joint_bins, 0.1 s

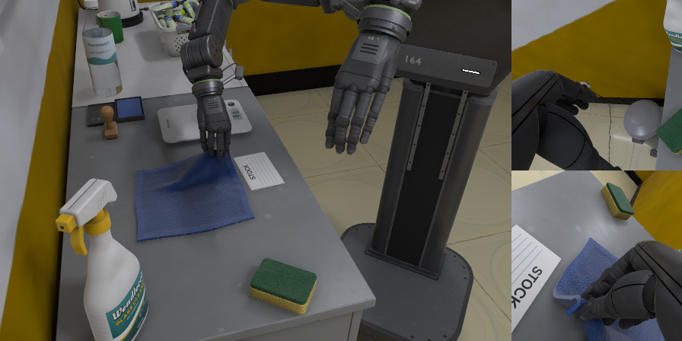R joints 49 92 -65 112 107 -41 -36, 425 -362 66, 1 1 -100, 70 71 2, 0, tips 12 33 106, 18 46 107, 3 46 106, -11 38 102, -23 39 92. L joints 125 5 -113 75 95 -68 70, 588 -50 304, 0 0 -100, -100 0 0, 81, tips 13 10 103, 18 -89 104, 3 -90 105, -11 -90 102, -24 -88 86. Torso joints 666. Camera 1116 108 622, -70 -39 -59, -49 87 0

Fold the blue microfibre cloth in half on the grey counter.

131 119 130 126 118 123 139 0 128 128 128 128 128 128 128 128 128 128 128 128 128 128 128 128 128 128 128 128 128 128 255 128 128 128 128 128 128 128 128 128 128 128 128 128 128 128 128
